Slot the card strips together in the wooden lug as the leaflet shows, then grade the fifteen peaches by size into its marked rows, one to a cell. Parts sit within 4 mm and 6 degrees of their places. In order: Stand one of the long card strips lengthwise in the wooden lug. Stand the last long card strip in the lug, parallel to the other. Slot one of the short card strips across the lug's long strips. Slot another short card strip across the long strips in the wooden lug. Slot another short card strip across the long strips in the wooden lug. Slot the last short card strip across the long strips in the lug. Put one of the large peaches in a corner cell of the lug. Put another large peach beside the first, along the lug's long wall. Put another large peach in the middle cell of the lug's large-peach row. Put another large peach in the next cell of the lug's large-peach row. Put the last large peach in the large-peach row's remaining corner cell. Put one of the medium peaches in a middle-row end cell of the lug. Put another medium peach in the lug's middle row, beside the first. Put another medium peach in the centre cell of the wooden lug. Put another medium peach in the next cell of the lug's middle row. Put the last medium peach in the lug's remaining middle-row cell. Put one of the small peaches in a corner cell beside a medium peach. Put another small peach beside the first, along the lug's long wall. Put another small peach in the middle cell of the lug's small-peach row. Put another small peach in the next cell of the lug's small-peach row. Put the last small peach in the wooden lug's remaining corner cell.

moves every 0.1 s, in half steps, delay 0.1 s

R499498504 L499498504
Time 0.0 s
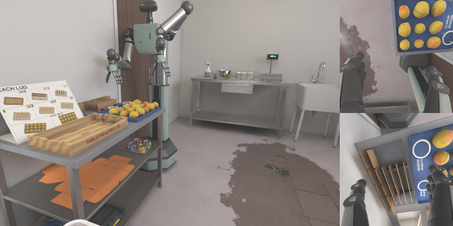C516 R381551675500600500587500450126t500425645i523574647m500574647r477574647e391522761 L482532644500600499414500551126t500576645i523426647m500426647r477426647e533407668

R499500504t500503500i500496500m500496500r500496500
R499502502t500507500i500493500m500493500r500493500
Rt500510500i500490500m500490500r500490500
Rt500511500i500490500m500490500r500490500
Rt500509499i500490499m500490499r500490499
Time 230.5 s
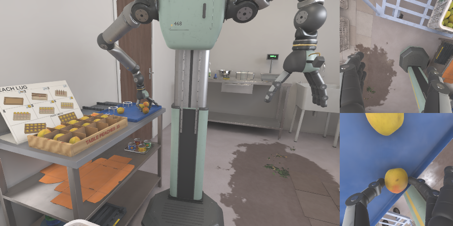C516 R457596613519598507591480535044t500468645i523595636m500530646r477595635e403478565 L598530400500600500402500519126t500576645i523426647m500426647r477426647e638406439

R500484500i500493504r500493505
R500466500i500493504r500493504
R499442498i500493504r500493504
R496424491i500493504r500493504
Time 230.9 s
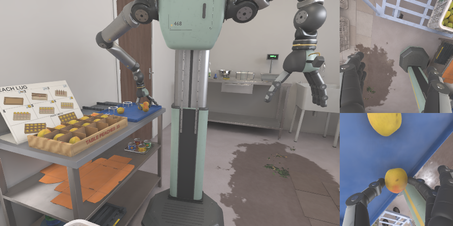C516 R457589612519598508591480535043t500468645i523586641m500529646r477587641e401474564 L598530400500600499402500519126t500576645i523426647m500426647r477426647e638406439

R490420475i500493504r500493504
R483430454
R472450433
R464470416
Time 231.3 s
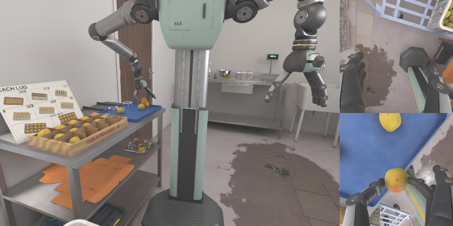C516 R454575605518598508591480535043t500468645i523580644m500529646r477581644e394466559 L598530400500600499402500519126t500576645i523426647m500426647r477426647e638406439

R460488407
R460498407
R461500405
R462500407
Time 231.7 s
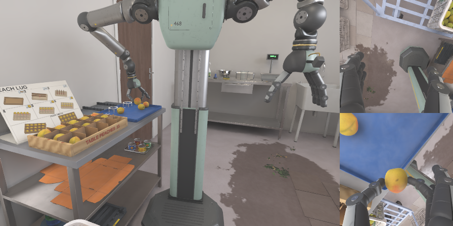C516 R444572582519598508591480535043t500468645i523580645m500529646r477580644e385452543 L598530400500600500402500519126t500576645i523426647m500426647r477426647e638406439

R460500407
R459500404
R461500405
R460500407
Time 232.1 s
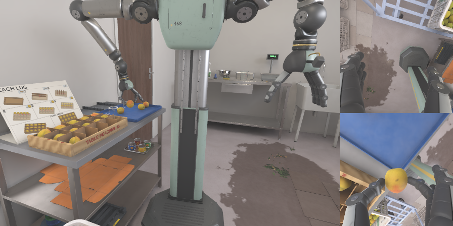C516 R436572563518598508591480536043t500468645i523580645m500529646r477580644e382443535 L598530400500600500402500519126t500576645i523426647m500426647r477426647e638406439

R460500407
R459500404
R461498405
R461498405
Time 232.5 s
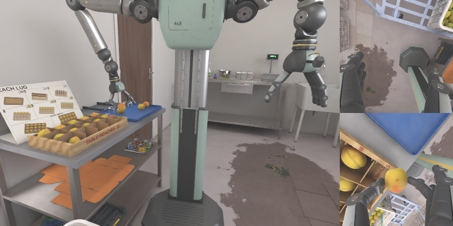C516 R426572539519598507591480536043t500468645i523580645m500529646r477580644e382431527 L598530400500600500402500519126t500576645i523426647m500426647r477426647e638406439

R461500405500502500500
R461500405
R459500404
R460498407
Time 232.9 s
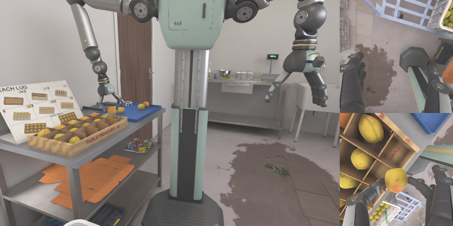C516 R417572518519598507591480535043t500468645i523580645m500529646r477580644e382429526 L598530400500600500402500519126t500576645i523426647m500426647r477426647e638406439

R460498407
R462500407
R461500405
R461500405
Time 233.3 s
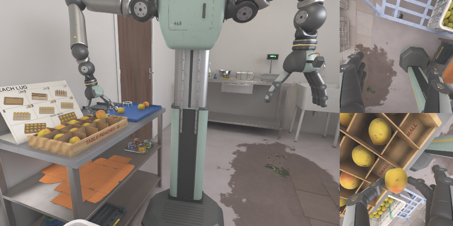C516 R408572496519598507591480535043t500468645i523580645m500529646r477580644e382436528 L598530400500600500402500519126t500576645i523426647m500426647r477426647e638406439

R463506412
R467518421
R475540444
R487560470e516600494
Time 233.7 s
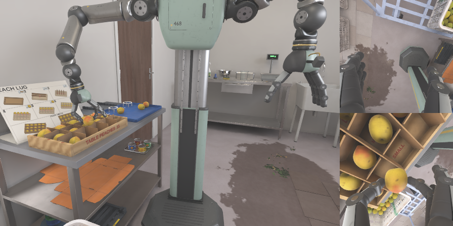C516 R400577479519598507591479535043t500468645i523580645m500529646r477580644e383457530 L598530400500600500402500519126t500576645i523426647m500426647r477426647e638406439

R499568489
R506562500
R509548506
R507532506
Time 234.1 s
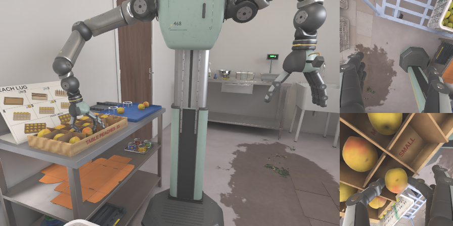C516 R400591477519598508591479535043t500468645i523580645m500529646r477580644e386471528 L598530400500600500402500519126t500576645i523426647m500426647r477426647e638406439

R503516503
hold
hold
hold
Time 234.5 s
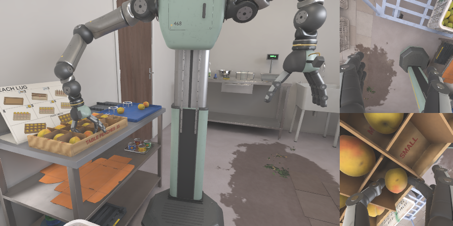C516 R401593478519598507591480535043t500468645i523580645m500529646r477580644e387473528 L598530400500600500402500519126t500576645i523426647m500426647r477426647e638406439

Rt500507499m500490498r500499500
Rt500499500m500499500r500499500
Rm500501500r500501500
Rr500501500
Rt500500499m500502500
Rt500499500
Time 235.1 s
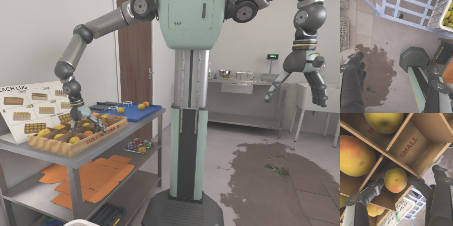C516 R401593478519598507591480535046t500466645i523580645m500530646r477581644e387473528 L598530400500600500402500519126t500576645i523426647m500426647r477426647e638406439

Rm500503500
Rm500504500
R499490502t500500499
R498472499m500505500
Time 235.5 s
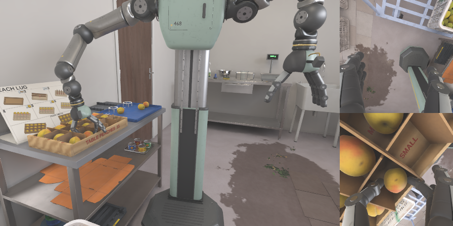C516 R401593478518598507591480535048t500465645i523580645m500530646r477580644e386472528 L598530400500600500402500519126t500576645i523426647m500426647r477426647e638406439

R498452501t500498499m500505500
R498430506t500495500i500510495m500506500r500509495
R501432521500506500500i500514492r500515490
R503454544500512500500i500513492r500516489
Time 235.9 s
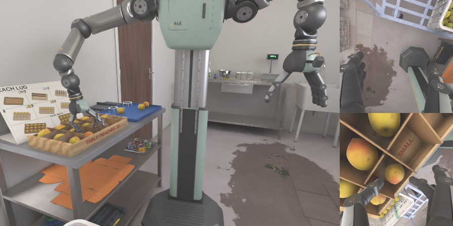C516 R400581478518598507592481535056t500463644i523585642m500536646r477584642e383459530 L598530400500600500402500519126t500576645i523426647m500426647r477426647e638406439

R506476572500518500500i500508494r500512492
R509490593500524500500i500508494r500509493
R510496604500528500500i500508493r500506495
R509498608499528502500i500507494
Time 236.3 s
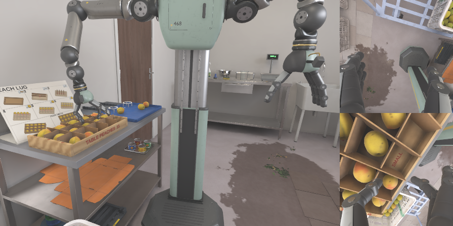C516 R401577492519598505596481522060t500461645i523595635m500538646r477599633e381442529 L598530400500600500402500519126t500576645i523426647m500426647r477426647e638406439

R508498610499530502500
R508498610499530502500r500501499
R508498610499528502500i500504496
R508498610499528502500
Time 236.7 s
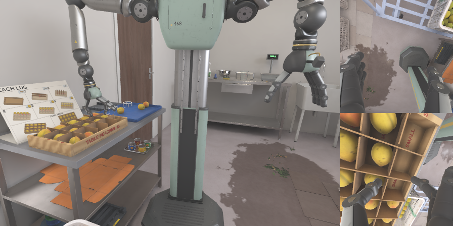C516 R403577519518598501598482497060t500461645i523599632m500538646r477602629e382430526 L598530400500600500402500519126t500576645i523426647m500426647r477426647e638406439

R509498608498528501500i500503497
R508498610499528502500i500502498
R509498608499528502500
R509498608499528502500
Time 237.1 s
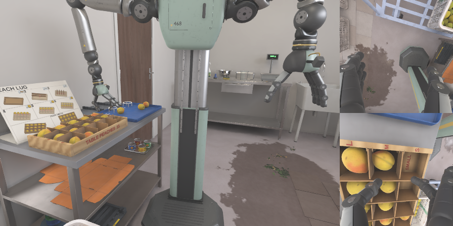C516 R405577543517599497596483476060t500461645i523598633m500538646r477602629e382432529 L598530400500600500402500519126t500576645i523426647m500426647r477426647e638406439

R509498606499528502500i500502498
R509500608499528502500
R509500608499528502500
R510500610499530502500i500502498
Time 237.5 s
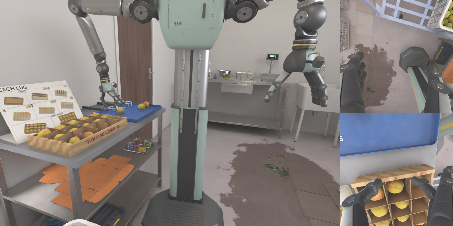C516 R406577566515599494588484455060t500460645i523597634m500538646r477602629e382442535 L598530400500600500402500519126t500576645i523426647m500426647r477426647e638406439

R509500606499528504500
R511498608501528504500i500503497
R511498608501528502500
R509500606499528502500i500505496
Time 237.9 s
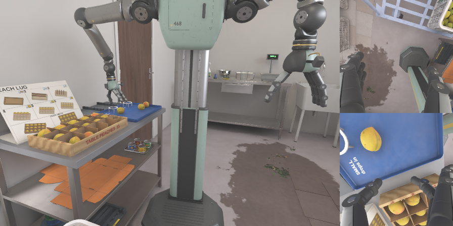C516 R408577590511599492576486437060t500460645i523595636m500538646r477602629e386455546 L598530400500600500402500519126t500576645i523426647m500426647r477426647e638406439

R509506593499526502500
R507516574501520502500
R505526553501514502500i500504496
R504536526i500504496
